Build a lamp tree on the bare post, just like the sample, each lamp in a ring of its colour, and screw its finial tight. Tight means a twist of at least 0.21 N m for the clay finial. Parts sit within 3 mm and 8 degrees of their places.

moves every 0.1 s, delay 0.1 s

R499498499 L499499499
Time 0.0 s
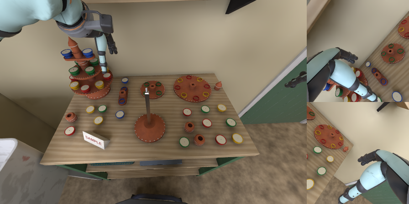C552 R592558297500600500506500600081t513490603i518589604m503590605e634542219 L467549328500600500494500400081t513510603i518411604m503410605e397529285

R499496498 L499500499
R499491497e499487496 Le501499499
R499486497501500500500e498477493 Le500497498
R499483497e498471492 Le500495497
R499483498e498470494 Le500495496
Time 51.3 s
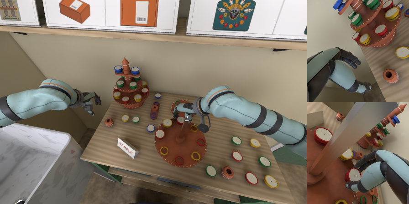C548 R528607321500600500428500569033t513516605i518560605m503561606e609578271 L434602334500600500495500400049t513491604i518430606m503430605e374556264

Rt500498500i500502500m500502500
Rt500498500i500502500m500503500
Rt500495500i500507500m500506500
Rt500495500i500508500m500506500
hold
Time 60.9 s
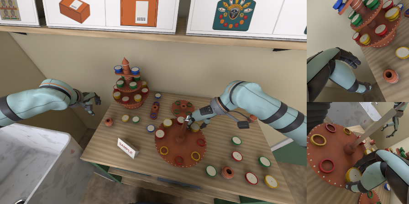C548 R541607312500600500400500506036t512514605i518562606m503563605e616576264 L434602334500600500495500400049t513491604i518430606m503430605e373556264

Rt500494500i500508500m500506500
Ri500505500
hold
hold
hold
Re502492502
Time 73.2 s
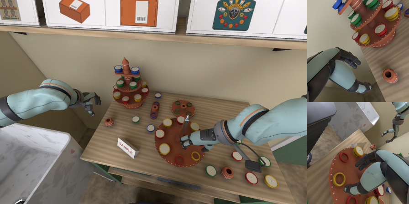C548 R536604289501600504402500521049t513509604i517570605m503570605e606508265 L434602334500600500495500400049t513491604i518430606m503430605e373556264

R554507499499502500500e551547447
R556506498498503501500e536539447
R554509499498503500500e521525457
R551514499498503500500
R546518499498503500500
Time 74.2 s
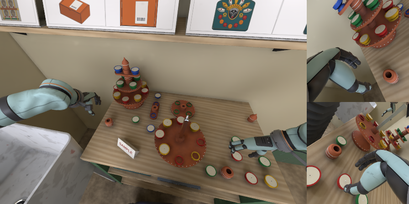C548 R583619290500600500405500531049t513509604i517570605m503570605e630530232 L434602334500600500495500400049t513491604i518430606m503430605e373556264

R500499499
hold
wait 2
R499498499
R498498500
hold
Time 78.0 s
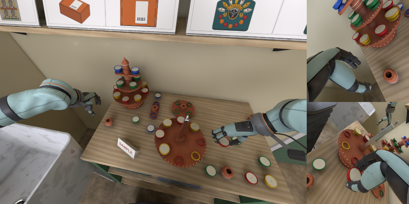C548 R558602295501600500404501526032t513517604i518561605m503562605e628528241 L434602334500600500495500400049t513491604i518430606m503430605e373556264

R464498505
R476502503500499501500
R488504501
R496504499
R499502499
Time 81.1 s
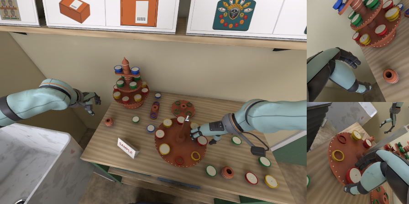C548 R544608297500600500403500524048t513509605i518569605m503570605e620527259 L434602334500600500495500400049t513491604i518430606m503430605e373556264

R502492497500498500500
R506486495500497500500
R515485489500494500500
R525487483500492500500
R535492478500489500500
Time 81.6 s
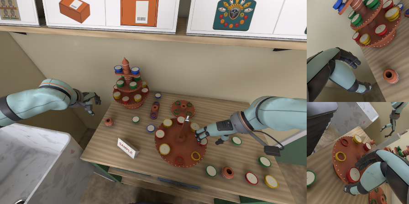C548 R549602294500600500401500517048t513509605i518570605m503570605e623527254 L434602334500600500495500400049t513491604i518430606m503430605e374556264

R542498474500486500500
R544504472500484500500
R543509472499484500500
R542515473499485499500
R541520475499486499500
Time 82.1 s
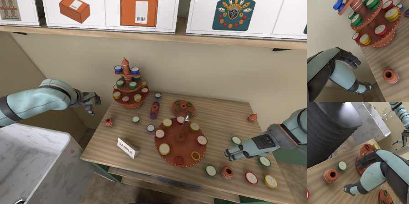C548 R569603282499600501400499493048t513509605i518570605m503570605e630529232 L434602334500600500495500400049t513491604i518430606m503430605e373556264

R535525478499488499500
R529527481499491499500
R520523487500493499500
R511517492500495499500
R504509496
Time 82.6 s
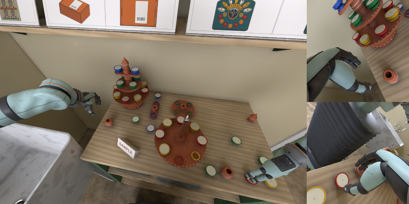C548 R587618271499600500404499473048t513509605i518570605m503570605e631530226 L434602334500600500495500400049t513491604i518430606m503430605e373556264

hold
hold
hold
R500509499t500501500i500499500m500499500
R500519499500499500500
R500518500
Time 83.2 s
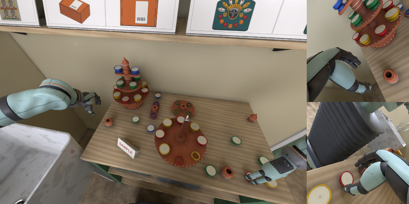C548 R587621270500600500404500471048t513509605i518570605m503570605e631531228 L434602334500600500495500400049t513491604i518430606m503430605e373556264

R500513500e499502513
R500506499
hold
hold
R499499499
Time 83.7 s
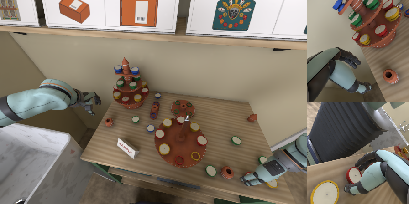C548 R588628270500600500404500471047t513509605i518569605m503569605e631533233 L434602334500600500495500400049t513491604i518430606m503430605e373556264

hold
Rt500503500i500497500m500497500
R500498499t500508500i500492500m500492500
Rt500502500i500499500m500499500
Rt500506500i500496500m500499500
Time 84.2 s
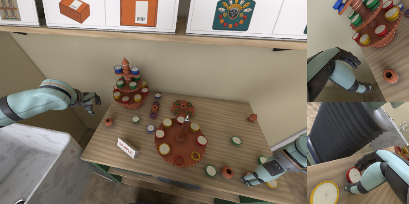C548 R587628270500600500404500471041t513512605i518566605m503566605e631533233 L434602334500600500495500400049t513491604i518430606m503430605e373556264

Rt500503500i500496500m500496500
Rt500504500i500495500m500495500
Rt500500499i500499500m500495500
Rt500503500i500498500m500501500
Rt500508499i500496499m500500499
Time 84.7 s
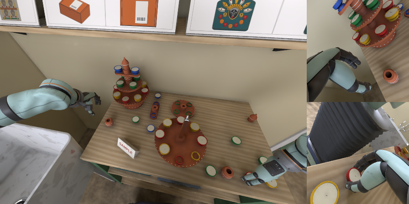C548 R587628270500600500404500471034t513515604i518562606m503562605e631533233 L434602334500600500495500400049t513491604i518430606m503430605e373556264

Rt501513498i500493499m500498499
R499497499m500496499
R497489500t501512497i499492498m500495499
R492479501i499491498
R483470502t501511498
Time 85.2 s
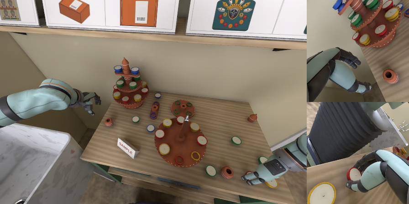C548 R586625271500600500404500471031t513518604i518561605m503562605e631532232 L434602334500600500495500400049t513491604i518430606m503430605e373556264

R474465503t501512498
R466466504
R461469505
R457474507
R454478507
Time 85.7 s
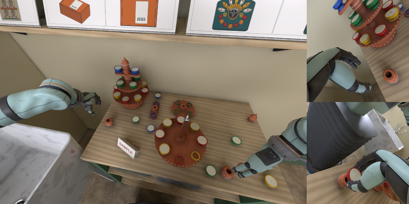C548 R572609273501600500404501471031t513517604i518561605m503562605e630529231 L434602334500600500495500400049t513491604i518430606m503430605e373556264

R452483507e489493540
R450487507e484492546
R449491507e478493550
R449494507e474494550
R450496507e468493549
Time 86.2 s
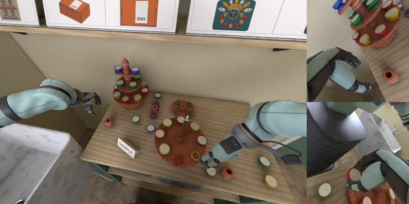C548 R542601278501600500404501471031t513517604i518561605m503562605e623526254 L434602334500600500495500400049t513491604i518430606m503430605e373556264

R452499507
R460502505
R471505503
R484505502501501501500
R494504500
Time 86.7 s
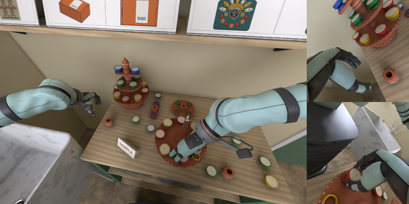C548 R522602281501600500404501471031t513517604i518561605m503562605e606523275 L434602334500600500495500400049t513491604i518430606m503430605e374556263

R499502499
hold
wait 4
R501499499
hold
R501499499
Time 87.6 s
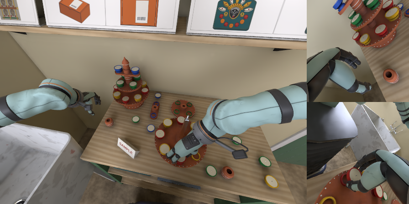C548 R521603281500600500404500471031t513517604i518561605m503562605e604523277 L434602334500600500495500400049t513491604i518430606m503430605e374556264

hold
hold
R501502498
R502506497
R502507497
R501506499
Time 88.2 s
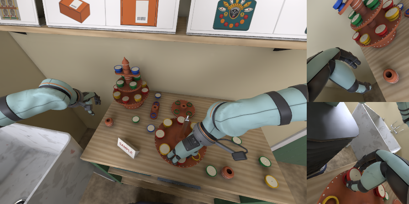C548 R521605281500600500404500471031t513517604i518561605m503562605e605524277 L434602334500600500495500400049t513491604i518430606m503430605e374556264

R500504499
R500503499
hold
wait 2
Rt500506499i500496499m500498500
Rt501500500i500499500m500499500
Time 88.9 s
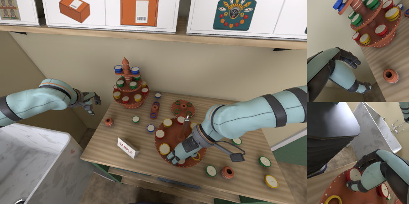C548 R521607281500600500404500471031t513517604i518561605m503562605e604526278 L434602334500600500495500400049t513491604i518430606m503430605e374556264

Rt500499500i500501500m500501500
Rt500499500i500502500m500502500
Rt500498500i500503500m500503500
Rt500498500i500503500m500503500
Rt500493500i500507500m500506500
Rt500494500
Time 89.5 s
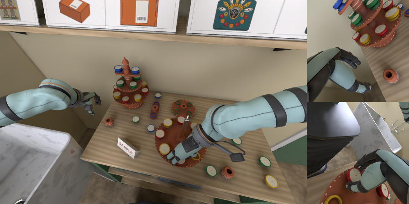C548 R521607281500600500404500471038t513514605i518564605m503565605e604526278 L434602334500600500495500400049t513491604i518430606m503430605e374556264

hold
Rm501501500
hold
hold
R502495497
R504486496499499501500
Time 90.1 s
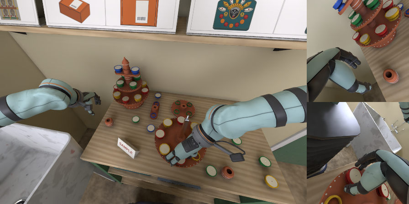C548 R521607281500600500404500471049t513508605i518570605m504570605e604526278 L434602334500600500495500400049t513491604i518430606m503430605e374556263

R508483494
R513487492499499501500
R525493492499499501500
R540498492499499501500e530506465
R549504493
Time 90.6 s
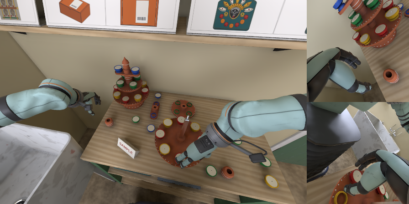C548 R530601278498600499405498470049t513508605i518570605m504570605e613525269 L434602334500600500495500400049t513491604i518430606m503430605e374556263

R552508494
R552510495499500499500
R552511496
R552512495500500498500
R552512492
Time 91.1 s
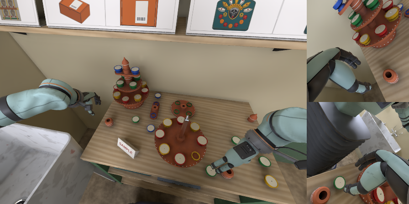C548 R555606276497600498405497470049t513508605i518570605m504570605e627530245 L434602334500600500495500400049t513491604i518430606m503430605e373556264

R551512491500501498500
R551513490501501498500
R552512489
R552512490
R548511492
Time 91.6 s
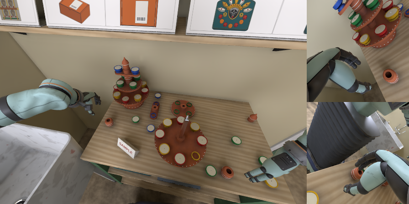C548 R587614270499600500404499471049t513508605i518570605m504570605e631530225 L434602334500600500495500400049t513491604i518430606m503430605e373556264

R541511493
R530509494
R518506496
R508504498501501499500
R502501499
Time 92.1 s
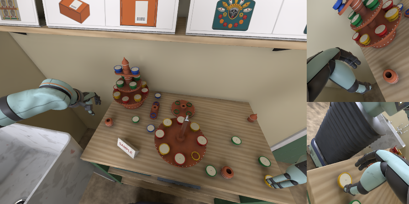C548 R603619268499600500404499471049t513508605i518570605m504570605e631530221 L434602334500600500495500400049t513491604i518430606m503430605e373556264

R500499499500500499500
hold
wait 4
R499498500
hold
hold
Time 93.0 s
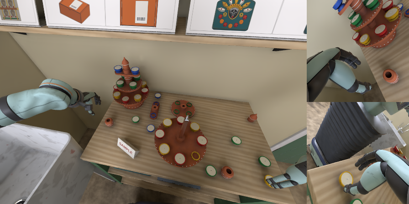C548 R604619268500600500404500471049t513508605i518570605m504570605e631530221 L434602334500600500495500400049t513491604i518430606m503430605e373556264

hold
R500509499t500501500i500499500m500499500
R500519499
R500519499
R500513499
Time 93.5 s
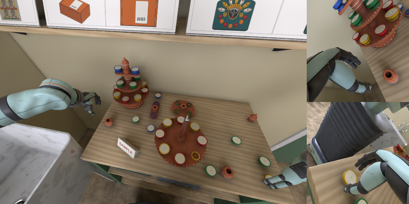C548 R604625268500600500404500471048t513509605i518569605m504569605e631531225 L434602334500600500495500400049t513491604i518430606m503430605e373556264

R500506498
hold
hold
hold
Rt500503500i500497500m500497500
Rt500508500i500492500m500492500
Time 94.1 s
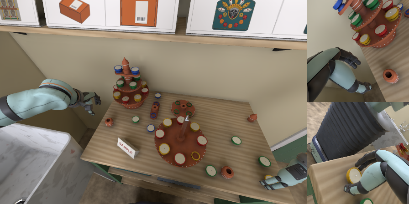C548 R604628268500600500404500471047t513509605i518569605m504569605e631532227 L434602334500600500495500400049t513491604i518430606m503430605e373556264

Rt500502500i500499500m500499500
Rt500506500i500497500m500499500
Rt500503500i500496500m500496500
Rt500504500
Rt500504500i500495500m500495500
Rt500504499i500499499m500500499
